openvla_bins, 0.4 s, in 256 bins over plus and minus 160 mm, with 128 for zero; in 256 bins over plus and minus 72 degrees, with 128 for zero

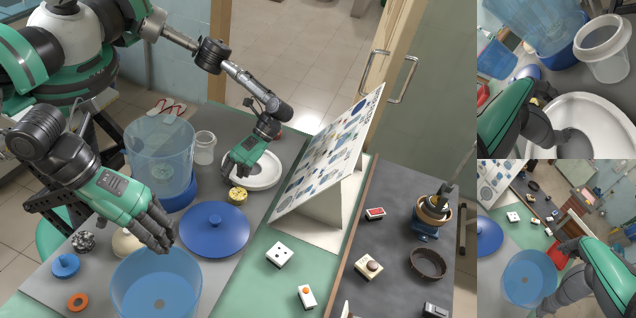R -170 115 642, -6 74 67, 98 16 -9, 96, tips 15 -12 123, 21 106 124, 4 106 125, -13 107 122, -28 104 102. L -5 46 1102, -13 76 64, 76 -34 56, 51, tips 15 -13 124, 23 -79 125, 6 -80 125, -10 -40 59, -21 -40 54. Base. Camera 800, 9 -74 -67

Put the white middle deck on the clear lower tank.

128 128 128 128 128 128 255 128 128 128 128 128 128 128 128 128 128 128 128 128 128 128 133 87 87 129 126 125 97 128 128 128 128 128 128 128 128 128 128 127 126 128 127 127 128 128 128
